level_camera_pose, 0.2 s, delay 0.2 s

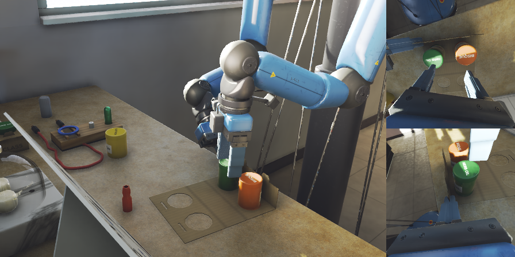R 104 479 814, 39 62 -68, -87 0 -50, 0. L 85 405 704, -3 100 -1, 21 -1 -98, 70. Base. Camera 499, 1 42 91, 100 -2 0
R526620453539562432413500450000 L521601426497600499521499402070 B500500500

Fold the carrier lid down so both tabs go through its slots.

L508602418502600503463503407070
